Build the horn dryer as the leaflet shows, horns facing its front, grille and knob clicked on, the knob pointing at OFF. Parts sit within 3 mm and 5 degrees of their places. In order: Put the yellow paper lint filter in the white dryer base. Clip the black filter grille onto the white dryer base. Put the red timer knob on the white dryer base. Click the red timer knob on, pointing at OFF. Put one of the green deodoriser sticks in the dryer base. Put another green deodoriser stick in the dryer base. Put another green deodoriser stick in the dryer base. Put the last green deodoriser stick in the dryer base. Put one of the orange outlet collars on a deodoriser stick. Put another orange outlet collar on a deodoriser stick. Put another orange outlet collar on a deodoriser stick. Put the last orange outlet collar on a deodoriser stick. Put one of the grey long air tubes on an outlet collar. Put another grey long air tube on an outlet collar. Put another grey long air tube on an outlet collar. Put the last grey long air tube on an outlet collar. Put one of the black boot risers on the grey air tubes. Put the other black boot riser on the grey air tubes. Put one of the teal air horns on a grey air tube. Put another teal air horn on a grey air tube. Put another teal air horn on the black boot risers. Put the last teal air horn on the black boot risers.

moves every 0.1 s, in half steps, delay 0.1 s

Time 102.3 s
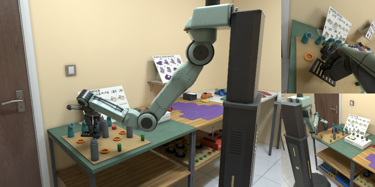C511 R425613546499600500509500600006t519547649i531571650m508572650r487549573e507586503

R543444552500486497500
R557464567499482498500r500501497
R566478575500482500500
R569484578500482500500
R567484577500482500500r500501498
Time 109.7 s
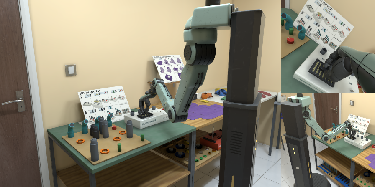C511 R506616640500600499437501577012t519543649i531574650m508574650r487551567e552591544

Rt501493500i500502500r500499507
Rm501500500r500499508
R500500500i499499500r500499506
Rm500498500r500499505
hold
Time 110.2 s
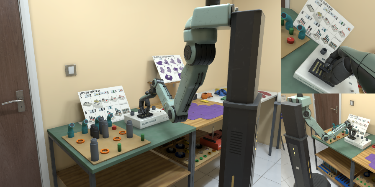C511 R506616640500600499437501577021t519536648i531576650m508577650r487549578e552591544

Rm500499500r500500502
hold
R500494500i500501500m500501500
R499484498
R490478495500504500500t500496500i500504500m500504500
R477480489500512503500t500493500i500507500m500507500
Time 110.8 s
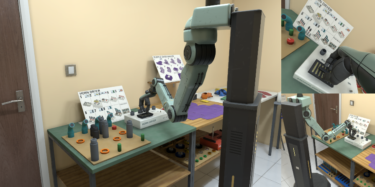C511 R506613640500600499438501578022t519536648i530577650m508577650r487549580e551591545

R459486480498520504500t500490500i500509500m500509500
R444492472498528504500t500490500i500509500m500509500
R434496470500532506500
R433496469500532506500t500497500
R431496467498532507500
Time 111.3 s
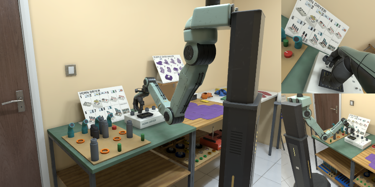C511 R492611633495600499458499591045t519524648i531588650m508588650r487549580e546592540

R431496467498534507500
R433498466500534506500
R431498467500532506500
R433496469498532507500
R431494467498534507500
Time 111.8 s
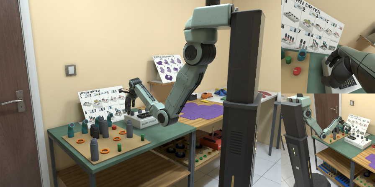C511 R471609623488599500492499600046t519524648i531589650m508589650r487549580e534591534

R433498469500534506500
R437502470500532506500
R444514475500526506500
R454534481498518504500
R465552491500510503500
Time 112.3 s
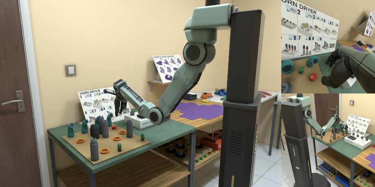C511 R455612616484599504518499598046t519524648i531589650m508589650r487549580e524588532

R476568497
R487566501
R493550501498500501500
R496534501
R496524501
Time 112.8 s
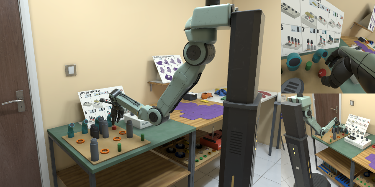C511 R450627616483599503521500598046t519524648i531589650m508589650r487549580e523588530

R497514500
hold
hold
hold
R500506500
R498514501
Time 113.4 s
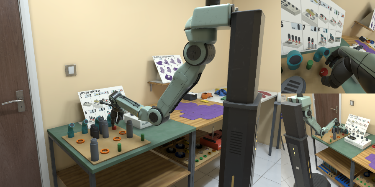C511 R449630616483598503521500598046t519524648i531589650m508589650r487549580e523588530

R497522500
R496524501t500502500i500498500m500498500
R497522500t500506500i500494500m500495500
R497514500t500509500i500491500m500492500
R499508498t500511500m500490500
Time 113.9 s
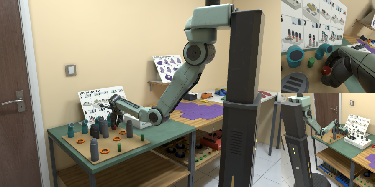C511 R449636616483598503521501598036t519529649i531583650m508584650r487549580e523588530

Rt500503500i500494500m500495500
Rt500498500i500498500m500495500
R500500500502500499500t501514496i499491497m500493497r500500499
Rt503531489i498485495m499487494r500500496
Rt505541483i498481493m499484492
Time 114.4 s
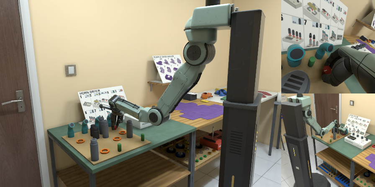C511 R449636616483599504521500598026t519532648i530578650m508578650r487549579e523588530

R500498500t505539485i498482494r500500496
R503490500t505538485i497481494m499482493r500500497
R504478499t504536486r500500497
R504466499t504533487i497483494m500484493r500500497
R507456499t503530490i498484495m500485494r500501497
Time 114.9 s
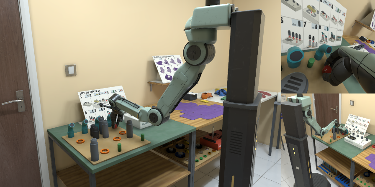C511 R449632616483599504521500598024t519535648i531578650m507578650r487549573e523588530

R513438499t503527491i498485495m500487494r500501497
R523424501500502500500t503525492i498487496m500488495r500501497
R535432512498510501500t502523492i498488496m500489495r500501497
R550450523497520500500t502523493m500490496
R563470535496530498500t502522494i498489497r500502499
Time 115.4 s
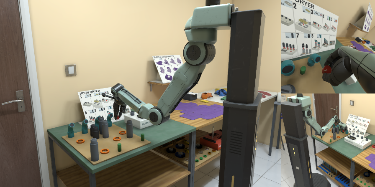C511 R458615618483598505529500596024t519534648i531578650m508578649r487551568e524588532

R571486544496534501500t502523493i498488497m500489496
R576492547496536501500t503525492m500488495
R579492548497538500500
R578492546497538500500
R578492546497536500500t502524493m499489496
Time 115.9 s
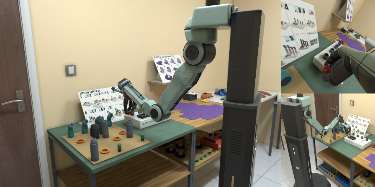C511 R478612631484598507560504580025t519534648i531578650m508578649r487552568e526585540

R576492547496536498500
R576490547496536498500
R576490547499536498500
R576492545502538499500t502523493
R575492543502538496500
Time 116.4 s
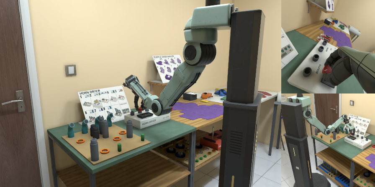C511 R500609644487599511584506554025t519534648i531578650m507578650r487552568e529580551

R575490546502536496500t502522493
R575492546502536496500
R575492546502536496500
R575490546502536496500
R574490544503536497500
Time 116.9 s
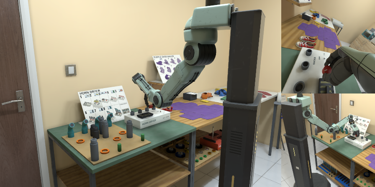C511 R520607656494599515597503524025t519534648i531578650m507578650r487552568e532573561

R572490543503534497500
R567494540502532496500
R549506532502524496500
R530520519502516499500
R514534507
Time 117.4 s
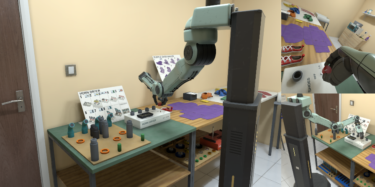C511 R538608667501599517600500495025t519534648i531578650m507578650r487552568e536559575

R503538500
R500532500
R498520501
R498510501
R499502498
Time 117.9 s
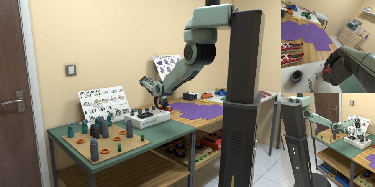C511 R538616668501598517600500494025t519534648i531578650m507578650r487552568e537559575

hold
hold
R498506501500506500500
R497514503500508500500
R497516500500506500500
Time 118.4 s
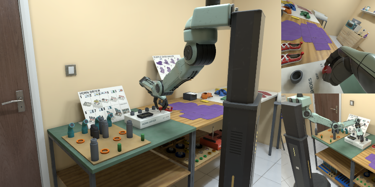C511 R538617668502598517600500491025t519534648i531578650m507578650r487552568e536558575

R499518498
R500514500
R500514500
hold
hold
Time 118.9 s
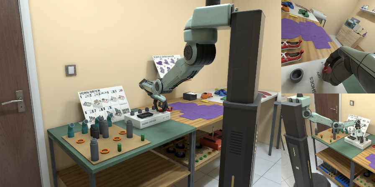C511 R538621668502598517599500489025t519534648i531578650m507578650r487552568e536555577

R499500498
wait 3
R500506500
R500512500
R499516498
R499520498t502523493i498487496m500489496
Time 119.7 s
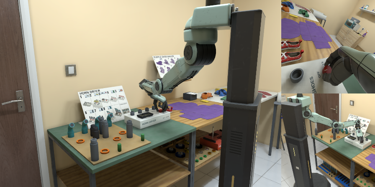C511 R538621668502598518599500489024t519535648i531578650m507578649r487552568e535555577

R499524498
R499528498t503525492i498486496m500488496
Rt503527491m500487496
Rt503529490i498485496m500486496
R497520500i498485495
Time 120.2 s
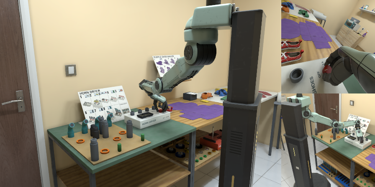C511 R538622668502598518599499489024t520535648i531577650m508578648r487552568e535554578

R497510500
R500502500t503528490i497486495
R500496500t503527491m499487495
R500492500t503526491i497487496
R500492500t503524492
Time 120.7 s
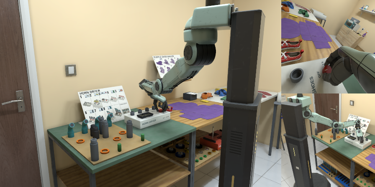C511 R538621668502599517599500490024t519535648i531578650m508578649r487552568e536556577

Ri498487496m500488495
Rt502523492
hold
hold
R497496500
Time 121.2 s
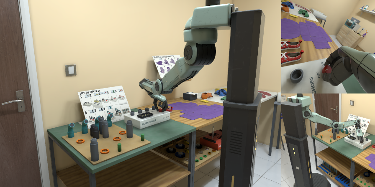C511 R538620668502598517599500490024t519535648i531578650m507578649r487552568e536556577

R497494500t502525492
R498490501
R500486500
R499484498
R499488498
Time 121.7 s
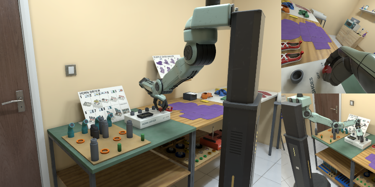C511 R538617668502598517599500490024t519535648i531578650m508578649r487552568e536556576

R500490500
R501492502
hold
hold
hold
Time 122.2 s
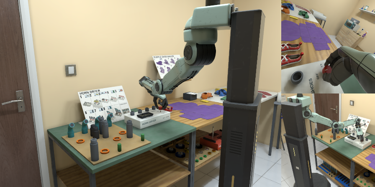C511 R538616668502598517599500490024t519535648i531578650m508578649r487552568e536556576

R500506500497496500500
R498512501494494500500
R500516503496496498500
R500518500
R499518498
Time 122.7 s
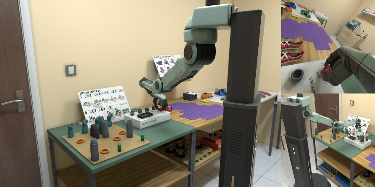C511 R538619668502599514600499493024t519535648i531578650m508578649r487552568e535554578

R498514501
hold
R500502500
hold
hold
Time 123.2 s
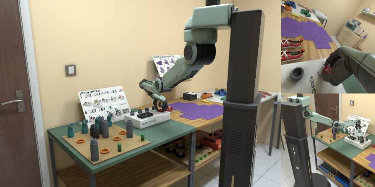C511 R538621668502599515600499493024t519535648i531578650m508578649r487552568e535553578

R498504501
R498510501
R499514498
R499520498
R499524498t503526491i498487496m500486495
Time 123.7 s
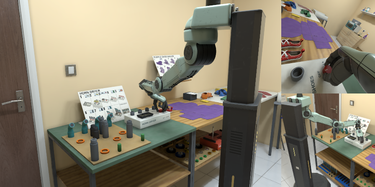C511 R538622668502599515600499493024t519535648i531578650m507578649r487552568e535553578

R499528498
R499534498t504529489i498485495
R499538498t504530489i497484495m500485495
R499540498t504532488m500484495
R499538498t504533488i497483495
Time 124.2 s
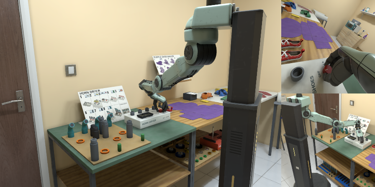C511 R538622668503599515600498492023t519535647i531577649m508579648r487552568e535550579

R499532498t504533487
R499524498
R499516498t504532488
R500510500t504529490i497485495m499485495
R500502500t504528490
